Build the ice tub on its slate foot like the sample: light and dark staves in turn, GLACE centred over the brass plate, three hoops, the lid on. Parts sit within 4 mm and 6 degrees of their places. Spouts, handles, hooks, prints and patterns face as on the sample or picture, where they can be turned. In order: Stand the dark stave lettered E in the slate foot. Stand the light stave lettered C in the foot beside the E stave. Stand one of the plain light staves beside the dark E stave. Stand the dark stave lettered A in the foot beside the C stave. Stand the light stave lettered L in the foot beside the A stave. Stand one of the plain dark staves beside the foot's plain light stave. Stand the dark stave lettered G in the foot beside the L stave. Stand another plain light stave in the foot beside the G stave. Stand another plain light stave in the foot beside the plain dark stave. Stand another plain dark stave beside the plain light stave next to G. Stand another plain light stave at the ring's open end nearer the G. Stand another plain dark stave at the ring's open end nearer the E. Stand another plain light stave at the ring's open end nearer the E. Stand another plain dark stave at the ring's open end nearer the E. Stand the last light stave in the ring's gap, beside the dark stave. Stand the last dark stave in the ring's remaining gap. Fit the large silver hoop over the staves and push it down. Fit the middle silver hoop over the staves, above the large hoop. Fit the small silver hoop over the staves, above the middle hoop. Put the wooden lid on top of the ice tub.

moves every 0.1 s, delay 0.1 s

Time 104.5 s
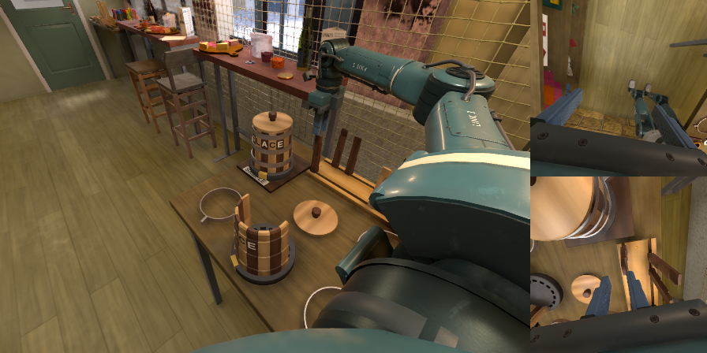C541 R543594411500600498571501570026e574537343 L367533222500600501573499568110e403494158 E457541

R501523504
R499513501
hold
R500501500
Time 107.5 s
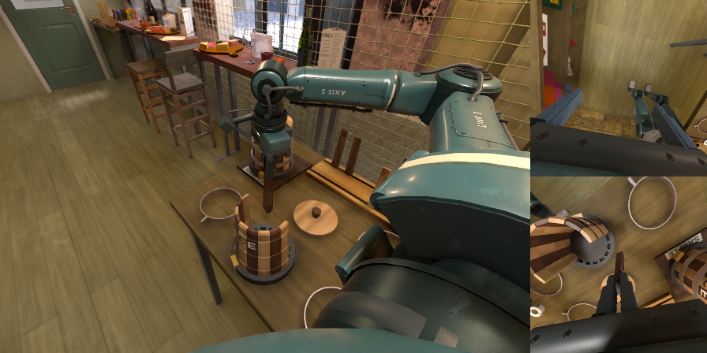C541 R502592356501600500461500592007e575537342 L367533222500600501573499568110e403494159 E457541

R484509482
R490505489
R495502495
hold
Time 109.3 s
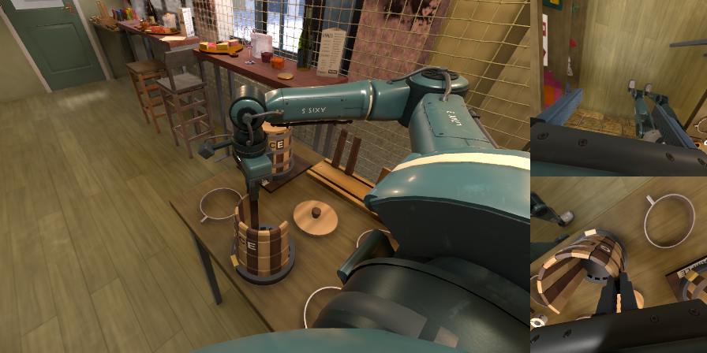C541 R494599348501600499460501591007e568539346 L367533222500600501573499568110e403494159 E457541

R500509500
R500505500500500500519
R500502501
R500500501
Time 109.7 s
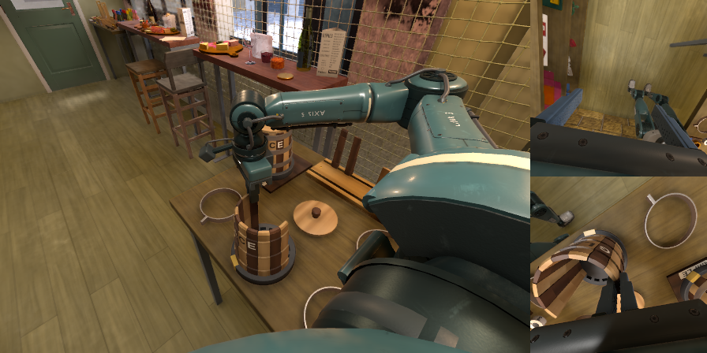C541 R494601348501600499460501591008e568540346 L367533222500600501573499568110e403494159 E457541

R500497500
hold
hold
hold
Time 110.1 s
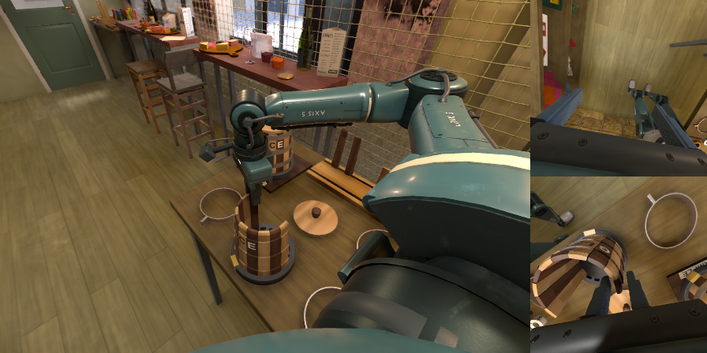C541 R494601348501600499460501591026e568540346 L367533222500600501573499568110e403494159 E457541

hold
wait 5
R501489500
R503477501
R517470504500504500500
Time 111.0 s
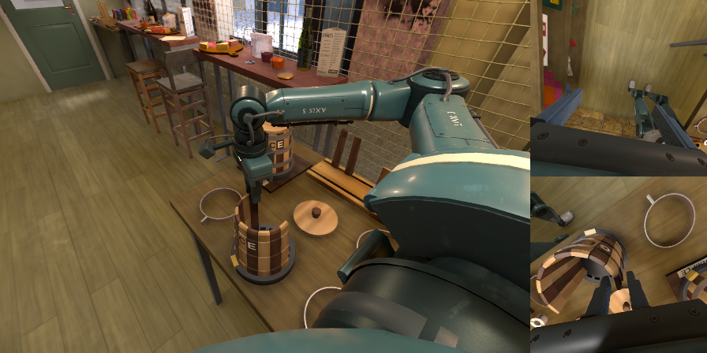C541 R494598348501600499460501591026e568539345 L367533222500600501573499568110e403494158 E457541

R533469508500510500500
R547478512500516500500
R555489515500521500500
R558496516500525500500
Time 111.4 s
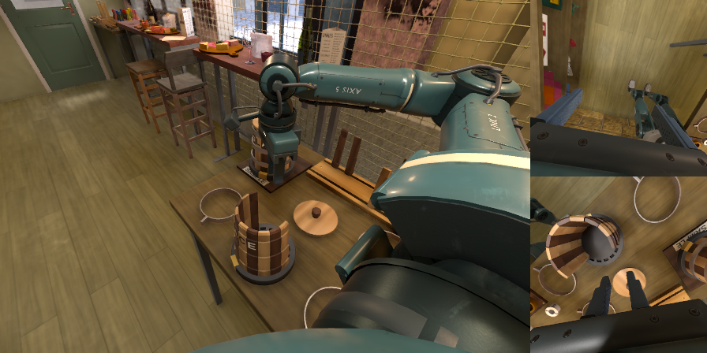C541 R510587352501600499476501597026e580537339 L367533222500600501573499568110e403494159 E457541

R559499516500528500500
R559501515500530499500
R559502516500531499500e530507465 Le500500501
R558502516500530500500
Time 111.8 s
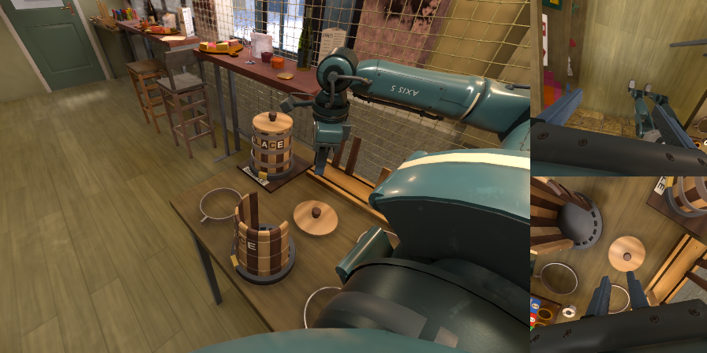C541 R535586359501600499519501598026e598538324 L367533222500600501573499568110e403494159 E457541

R558501516500529500500
R559501515500528499500
R558503515500526499500
R557509515500523500500e510503479
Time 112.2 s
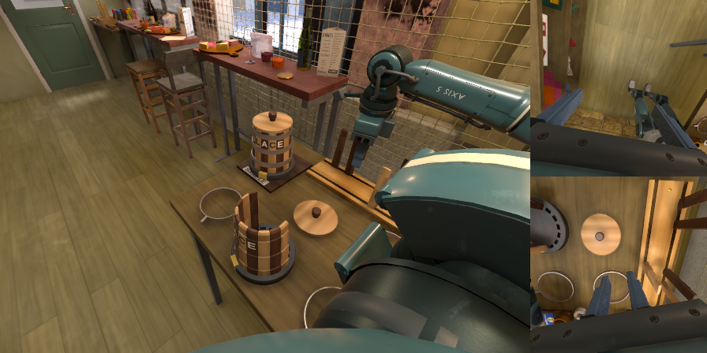C541 R560587365500600499558501582026e607540310 L367533222500600501573499568110e403494159 E457541

R553516515500519500500e507505484
R538523511500511499500
R522527506
R509526503
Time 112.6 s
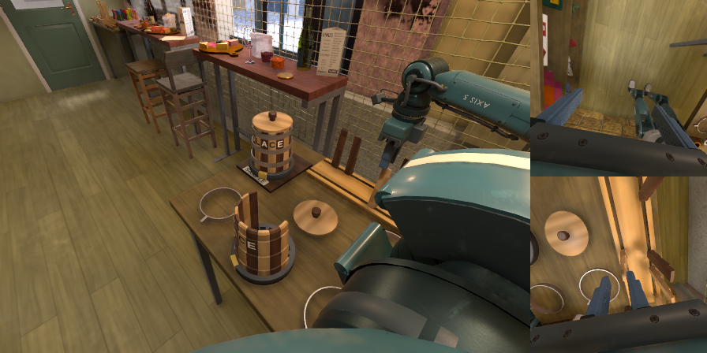C541 R579595370500600498575501566026e610541304 L367532222500600501573499568110e403494159 E457541

R502521501
R500512500
R500504500
hold
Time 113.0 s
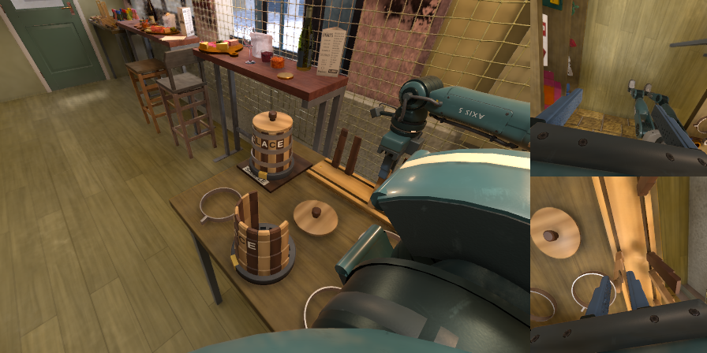C541 R581602371501600499575500566026e610540303 L367533222500600501573499568110e403494159 E457541

hold
R500500500500500500474
hold
hold
hold
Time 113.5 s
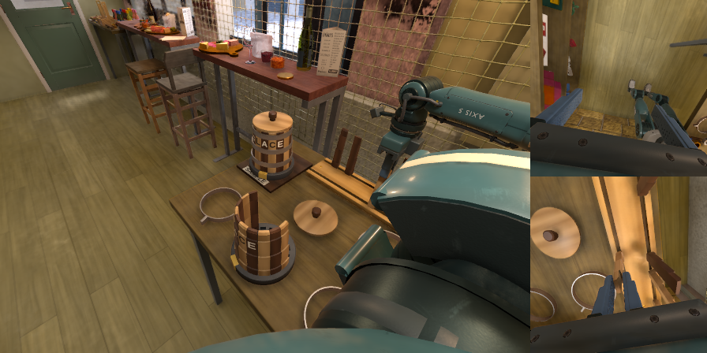C541 R581602371501600499575500566010e610540303 L367533222500600501573499568110e403494159 E457541

hold
hold
R500494500
R500485500
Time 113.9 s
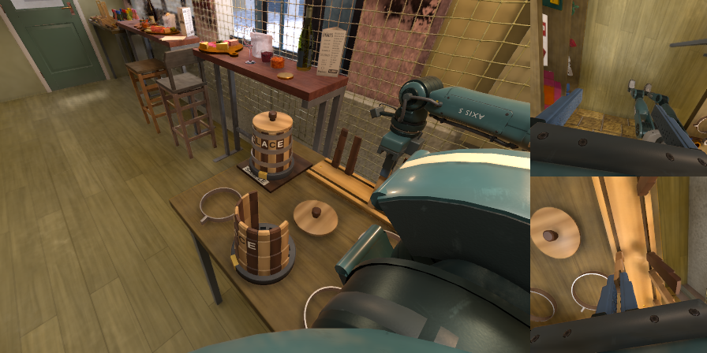C541 R581602371501600499575500566007e610540303 L367533222500600501573499568110e403494159 E457541

R493475498500499500500e500502500
R483467496500497500500e499504502
R468470493500493500500
R452483489500487500500
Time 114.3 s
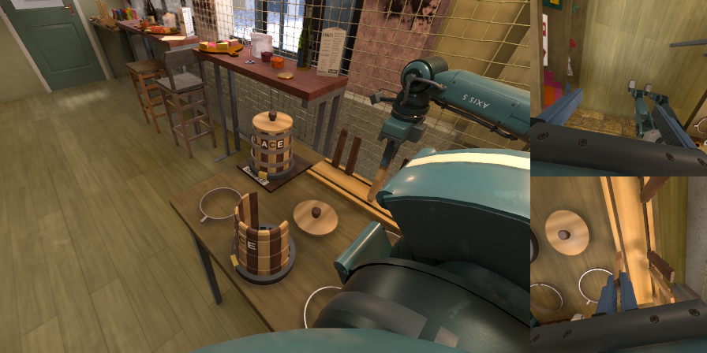C541 R576591370501600499573500569007e610541304 L367533222500600501573499568110e403494159 E457541

R442496486500481500500
R440501486500477500500
R439502486499475500500
R439502486499475501500
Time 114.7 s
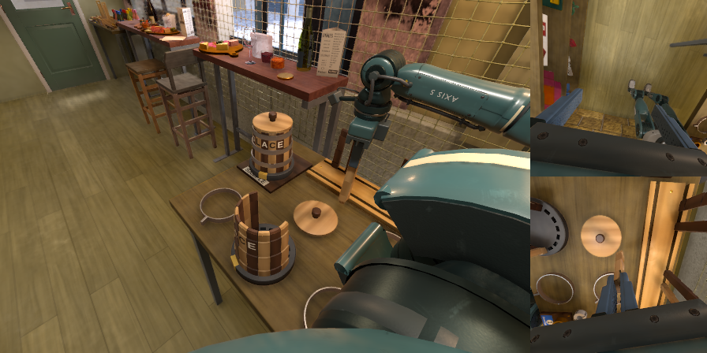C541 R552589364501600499549500587007e606540312 L367533222500600501573499568110e403494159 E457541

R440502485500475501500
R439502485500475500500
R440504485500477500500
R441506484500481500500
